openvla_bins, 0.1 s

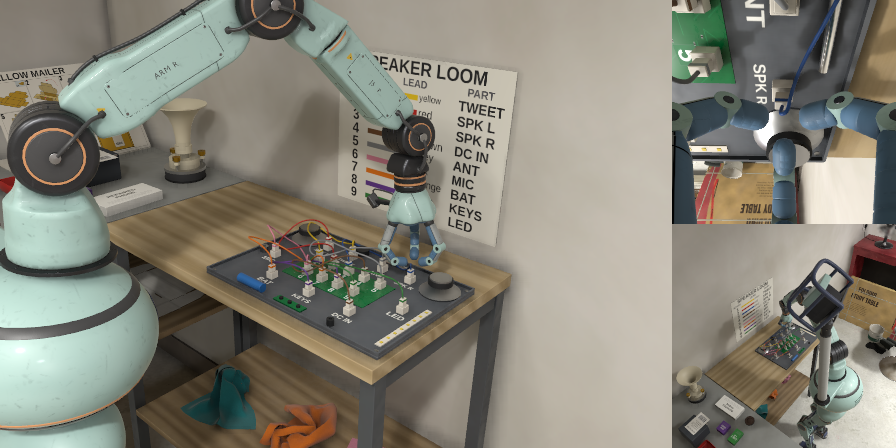R 149 76 1243, 8 95 32, 94 -17 29, 25, tips 0 -21 132, 18 10 132, -18 10 133. Base. Camera 603, 2 -92 -39

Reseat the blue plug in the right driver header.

129 116 122 129 128 129 46 128 128 128 128 128 128 128 128 128 128 128 128
